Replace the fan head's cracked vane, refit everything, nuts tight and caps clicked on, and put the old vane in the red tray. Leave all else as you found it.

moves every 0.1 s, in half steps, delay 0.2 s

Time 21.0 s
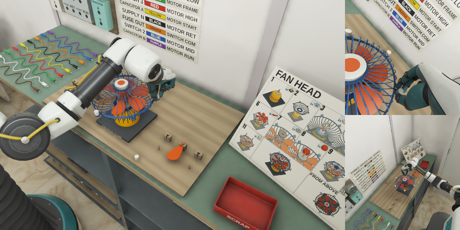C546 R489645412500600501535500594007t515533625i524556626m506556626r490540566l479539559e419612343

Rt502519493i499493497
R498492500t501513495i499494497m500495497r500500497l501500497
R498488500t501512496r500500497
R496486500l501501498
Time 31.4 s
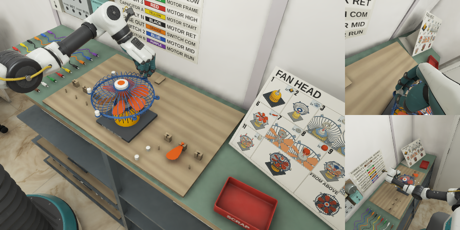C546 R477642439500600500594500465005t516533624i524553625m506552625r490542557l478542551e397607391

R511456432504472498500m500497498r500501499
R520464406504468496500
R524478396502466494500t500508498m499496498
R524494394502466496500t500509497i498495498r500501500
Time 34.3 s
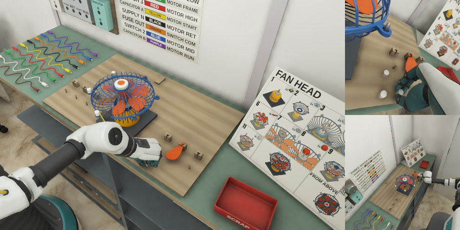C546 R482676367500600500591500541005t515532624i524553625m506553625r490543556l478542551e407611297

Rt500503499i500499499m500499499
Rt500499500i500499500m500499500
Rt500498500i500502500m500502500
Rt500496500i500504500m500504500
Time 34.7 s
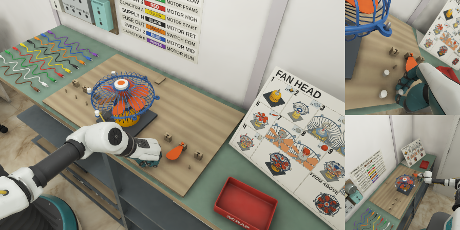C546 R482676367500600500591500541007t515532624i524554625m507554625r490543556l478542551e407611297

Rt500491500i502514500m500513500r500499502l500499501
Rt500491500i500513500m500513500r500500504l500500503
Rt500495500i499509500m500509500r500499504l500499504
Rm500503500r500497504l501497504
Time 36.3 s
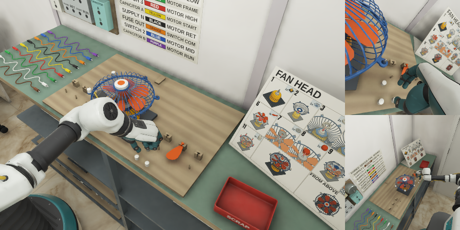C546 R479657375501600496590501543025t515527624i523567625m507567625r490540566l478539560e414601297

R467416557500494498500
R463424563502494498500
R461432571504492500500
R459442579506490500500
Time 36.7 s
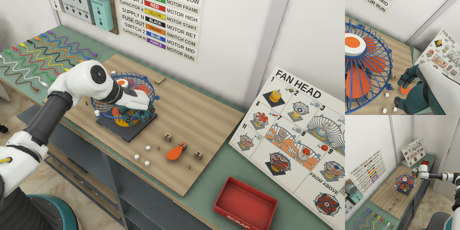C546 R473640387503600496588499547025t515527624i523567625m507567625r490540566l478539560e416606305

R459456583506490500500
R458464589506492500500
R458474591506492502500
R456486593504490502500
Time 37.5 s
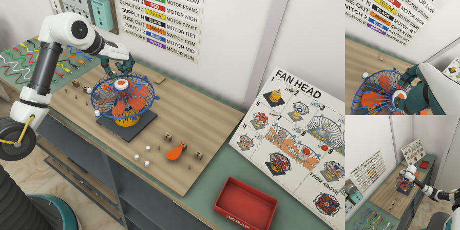C546 R455630425500600503581498558025t515527624i523567625m507567625r490540566l478539560e396630360

R465532571496494498500
R475532552496496498500
R483524530
R492510510500498500500
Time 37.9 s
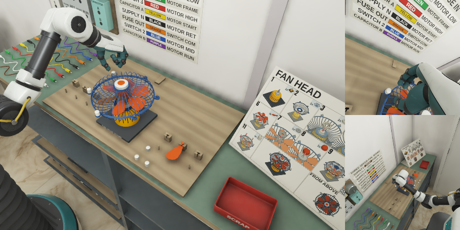C546 R449637441500600500578500562025t515527624i523567625m507567625r490540566l478539560e384629375

hold
R498496498
hold
hold
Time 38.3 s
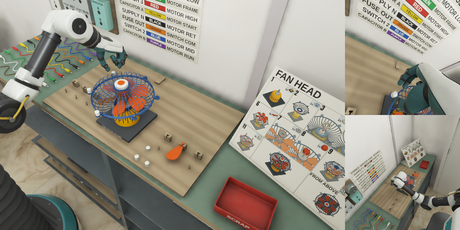C546 R448638442500600500578500563025t515527624i523567625m507567625r490540566l478539560e383629375

hold
R496496498
hold
hold
hold
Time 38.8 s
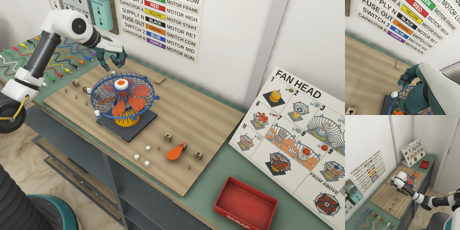C546 R448638442500600500578500563025t515527624i523567625m507567625r490540566l478539560e383629375

R496510498t500502500
R494524498t501509498i500497499m500496499r500500498l500500498
R494528498t500503500i500499500m500499500r500499500l501500500
R496522498t501509498i500496500m500495499r500500498l501500498
R496512498t500499500i500501500m499500500r500500501l500500501
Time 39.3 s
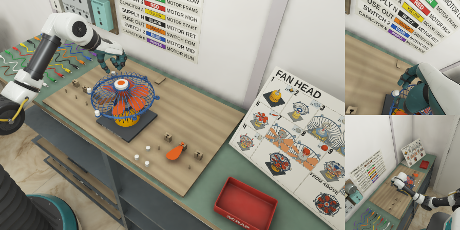C546 R447642442500600500578500563019t515531623i523566625m507565625r490540565l478539559e382631374

Rt501508498i500497499m499496499r500501499l500500499
Rt499494502i500501501m500501501r500500502l500500501
Rt499499502i500498501m500497501r500500501
Rt499494501i500498501m501497501
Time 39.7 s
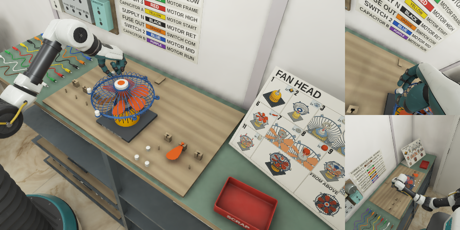C546 R447645442500600500578500563013t516535623i523564624m506563624r490540565l479539559e381631373

Ri500495500m500496500
Ri500495500m500495500
Rt500499500i500495500m500495500
Ri500495500m500495500
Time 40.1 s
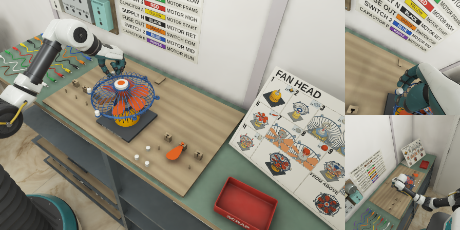C546 R447645442500600500578500563016t515530624i523562625m506560625r490540566l479539559e381631373

Ri500494500m500494500
Ri500494499m500500499
Rt500501500i500496499m500499499
Rt501509498i499496498m499496497r500500499l500500499
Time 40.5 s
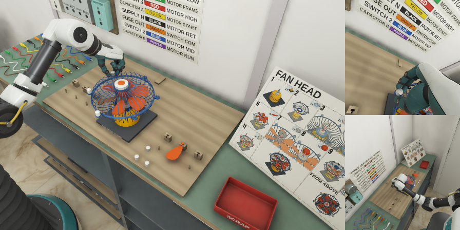C546 R447645442500600500578500563011t515529624i524555626m507555626r490540566l479539559e381631373

Rt502516496i498493497m499492497r500500497l500500497
Rt502520493i497491496m499490495l501500497
Rt502518494r500500497
R498494498t502518494i498490496m499490496r500500497l501501498
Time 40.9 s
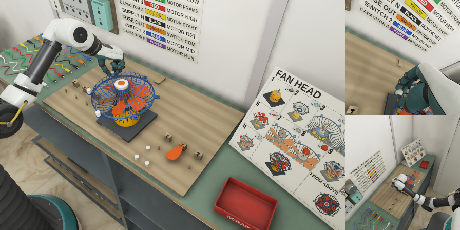C546 R447645442500600500578500563006t515533624i524554625m506554625r490540564l479539558e381631373

R498492498i498489496l500500498
R498490498r500500497l500500498
R498488498m500490495r500500497l500500498
R498486498
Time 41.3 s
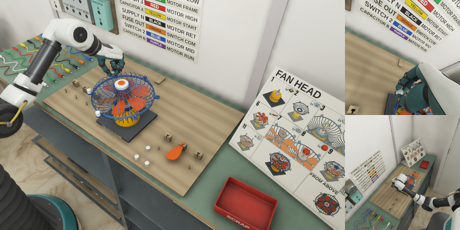C546 R447645442500600500578500563004t514534624i523553625m505554625r490540561l479540555e381631373

R498484498r500501497l500501498
R498484498500502498500
hold
Rt503514495i498491496m500493496r499501499l500501499
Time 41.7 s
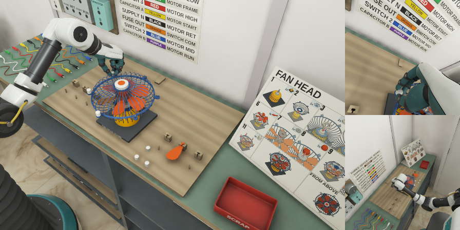C546 R447644442500600500578500563004t514534624i523553626m506553625r491541558l479540553e381631373

Rt502511497i498493497m500494497
Rr499501499l500501499
Rr500502499
R498498500i499493497
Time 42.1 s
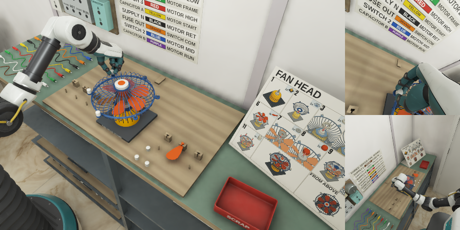C546 R447643442500600500578500562005t515533624i523553625m507552625r490542556l478541551e381631374

hold
hold
R492484498500494500500i499494498m499495498
R482474494500490500500t501510497i499495498m499496498
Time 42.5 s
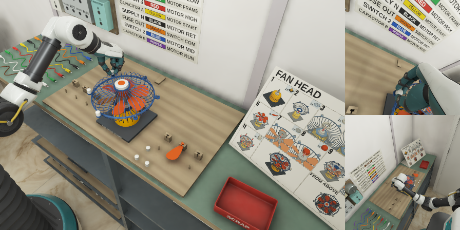C546 R447643442500600500578500562005t515533624i524553625m507552625r490543556l478542551e381631374

R462480487500480498500t501509497
R440498479500470500500t501508497i498495498m500497498
R428518471500466500500t501507498m500497499
R425532465500466500500t501508498
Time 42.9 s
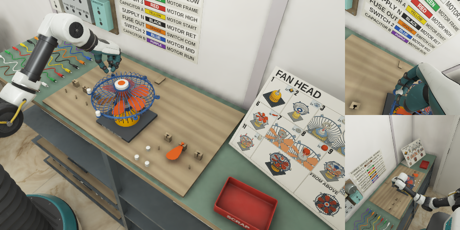C546 R442640440501600500571500571005t515533624i524553625m506552625r490543556l478542551e379633371

R421544461500464502500t501510497m500496498
R423550459502464502500t501511497
R427554455502466502500
R431556451502468500500t501510497
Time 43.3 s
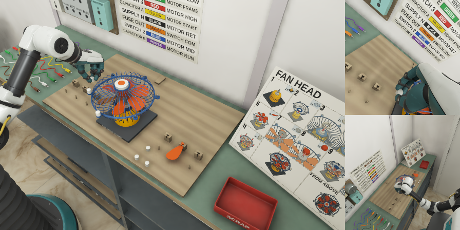C546 R426648432500600500550499587005t515533624i524553625m506552625r490543556l478542551e368641358

R441562449500470500500
R455566449500472500500t501508498m500497499
R475566460498478502500t501507499i499496499
R492562472498484500500t501506499m500498499
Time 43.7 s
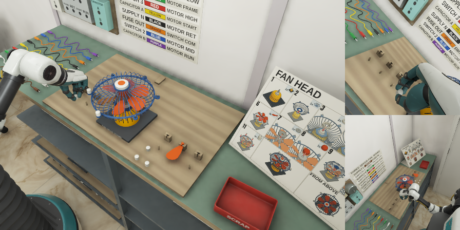C546 R413662422501600501528499596005t515533624i524553625m506553625r490543556l478542551e360645340

R498552486498492500500
R498538496
R498518502
hold
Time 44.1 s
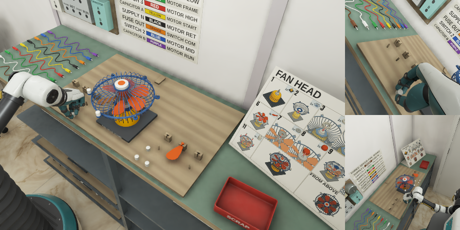C546 R411674416500600500519500598006t515532624i524554626m507553625r490543556l478542551e360645332

hold
hold
hold
Rt500505499i499497499
Rt500502500i500499500m500499500
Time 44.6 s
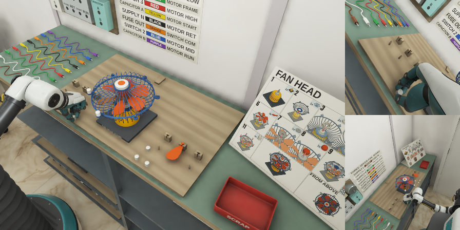C546 R411676416500600500519500598006t515532624i524554626m507553625r490543556l478542551e360645332

Rt500499500i500501500m500501500
Rt500497500i500503500m500504500
Rt500495500i500505500m500505500
Rt500491500i500515500m500515500r500498504l500499504
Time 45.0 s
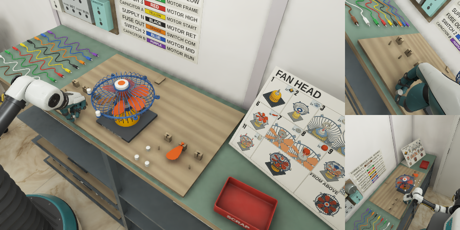C546 R411676416500600500519500598009t515531625i524555626m507554625r490543556l478542551e360645332

Rt500495500i500511500m500511500l500499503
Rt501500500r500498507l501498506
Rr500500504l500499503
Rr500500504l500500503
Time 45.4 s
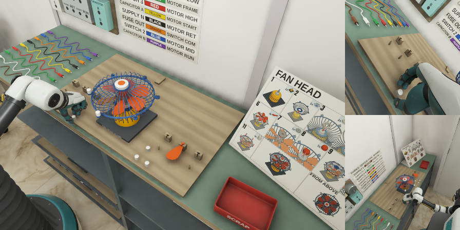C546 R411676416500600500519500598028t515524625i524567626m507567625r490541560l478540555e360645332

Rt500501500i500499500r500500502l500500502
Rr500500502
Rr500500502
Rl501500501
R498494502r500499501
R498476502500498500500
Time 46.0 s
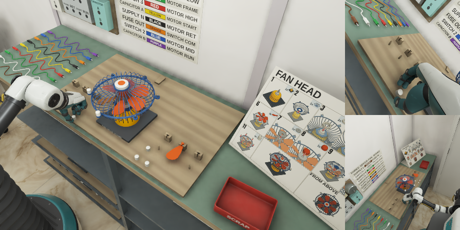C546 R411676416500600500519500598025t515527625i524566626m507567625r490541565l478539559e360645332

R500454502500496500500
R506432504500488500500
R514414506502478500500
R528406508500474500500
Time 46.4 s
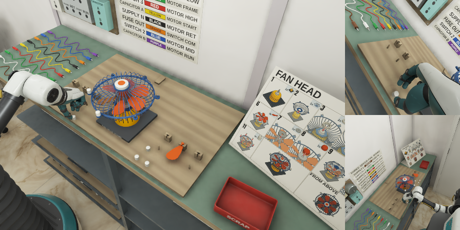C546 R411667417500600500515500599025t515527625i524566626m507567625r490540566l479540559e364644333

R544404509498474500500
R558406507498474500500
R562416505498476500500
R558438503500480500500
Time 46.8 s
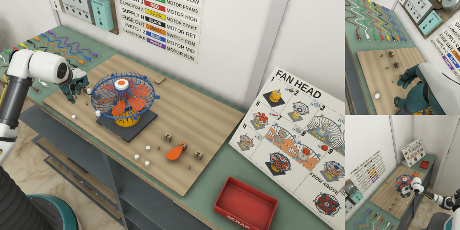C546 R420648418501600500495500600025t515527625i524566626m507567625r490540566l479540559e389637333

R548460503500482502500
R526480500
hold
hold
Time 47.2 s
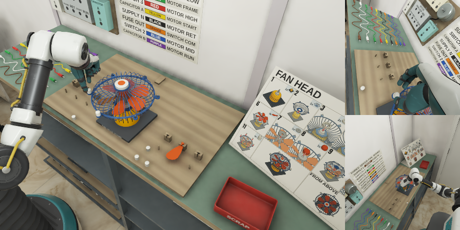C546 R431638418500600500483500598025t515527625i524566626m507567625r490540566l479540559e405626332

hold
R498510500t500501500i500498500
R498524498t500506499i500496499m500498500
R498530498t500502500i500499500
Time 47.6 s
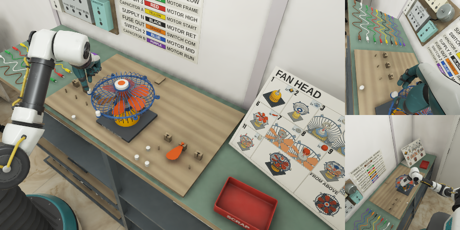C546 R431639418500600500483500599025t515527625i524566626m507567625r490540566l479540559e405627332

R498526498
Ri500501500
R498502502
R498498502
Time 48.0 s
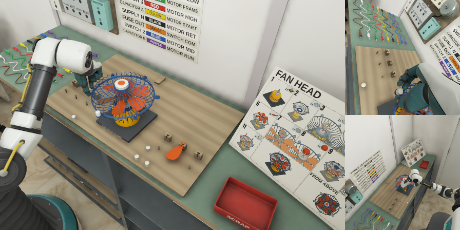C546 R431645417500600500483500599021t515529625i524565626m507565625r490540566l479540559e403628331

Rt500506500i500495500m500496500
hold
Rt500506500i500495500m500495500
Rt500505500i500495500m500495500
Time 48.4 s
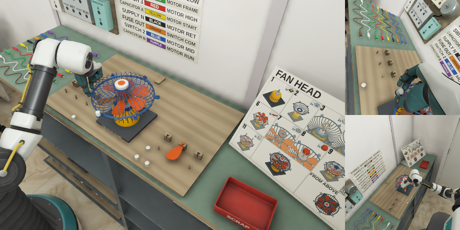C546 R431645418500600500483500599014t515533625i524561625m507562625r490540566l479540559e403629331

Rt500500499i500495500m500495500
Rt500500499i500495500m500495500
Rt500504499i500499500m499500500
Rt501512497i499497498m499497498r500500499
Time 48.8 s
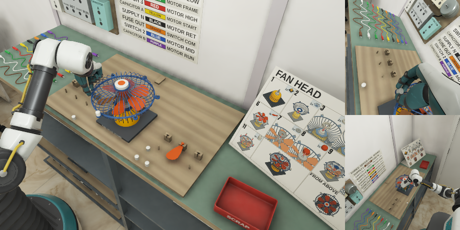C546 R431645418500600500483500599008t515533624i524556626m507557626r490540566l479540559e403629331

Rt502520494i498494497m499494497r500500497l500500497
Rt502520493i498492496m500492496
R498494500t501514495i498493498m500493497r500500497
R498492502r500500497l501501498
R498490502l501501498
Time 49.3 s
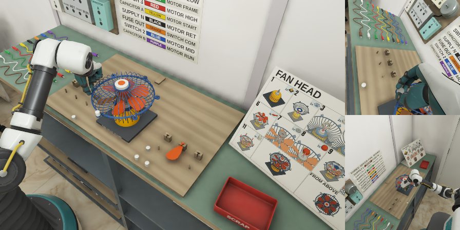C546 R431645418500600500483500599004t516538624i524556625m506558625r490540563l479540557e403628331

R498488502t501515495i498492497m500492496r500500497l500501498
Rt501518493i498491496m500491495r500500497l500500498
R496486502t501520493i498490496m499490495l500500498
R496490500t501517494i499492497m499492496r500501498l500501498
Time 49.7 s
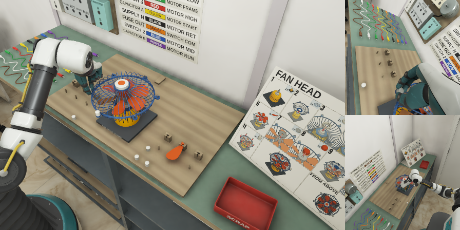C546 R431644418500600500483500599005t515537624i523556626m506558625r490540560l479541554e403628331

Rt500513495i499495498m499493497r500501498l500501498
R498498500
Rr499501499
Rt501512496
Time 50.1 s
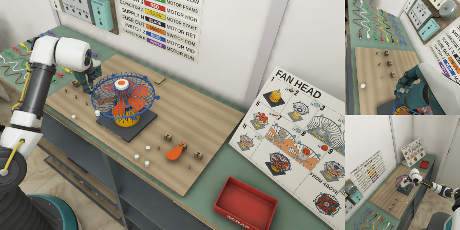C546 R431643418500600500483500599004t515538624i524556625m505558625r490541557l478542552e403628331

R494492502t501510497r499502499
R488484504502502500500t500509497i499495498m501494497
R474492510502506502500i499496499
R456518515500512504500t500508498i499497499m500495498
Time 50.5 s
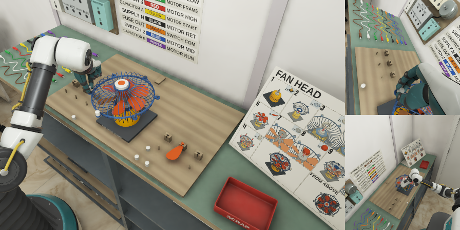C546 R430642418500600500483500599004t515537624i523556625m505558625r490542556l478542551e403628331

R446548521500514502500
R446570525500514500500
R452582527500512498500
R460586527500510498500t501509497
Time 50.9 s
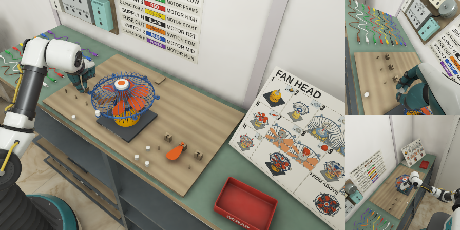C546 R421649421498600501492499600005t514537624i523556625m506558625r490543556l478542551e387638338

R466582525500508498500t501510497i499496499m500494497
R472572522498508496500t501511496i499495498m500493497
R480560514
R490544508500502498500
